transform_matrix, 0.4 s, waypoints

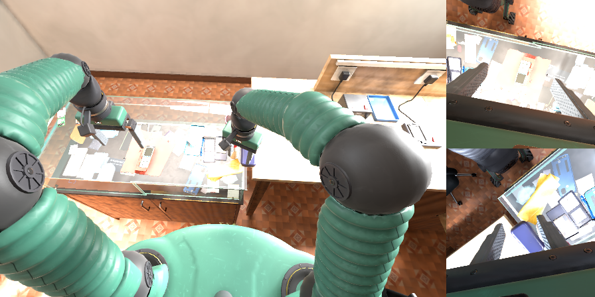R 438 -23 1124, 0 -1 -100, 39 92 -1, 57. L 412 342 1209, 0 0 -100, 0 100 0, 110. Base. Head 5 60. Camera 100 7 1752, 50 4 -86, 8 -100 0
right matrix: -0.921 0.389 -0.004 0.438 0.389 0.921 -0.006 -0.023 0.001 -0.007 -1.000 1.124; gripper: 0.057
left matrix: -1.000 0.000 -0.002 0.412 0.000 1.000 -0.001 0.342 0.002 -0.001 -1.000 1.209; gripper: 0.110
base: 0.000 0.000 0.000
head: 0.081 1.042

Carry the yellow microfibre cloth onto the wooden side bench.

right matrix: -0.722 0.692 -0.003 0.433 0.692 0.722 -0.005 -0.002 -0.001 -0.005 -1.000 1.081; gripper: 0.041
left matrix: -1.000 0.000 -0.001 0.412 0.000 1.000 -0.001 0.342 0.001 -0.001 -1.000 1.209
base: 0.000 0.000 0.001
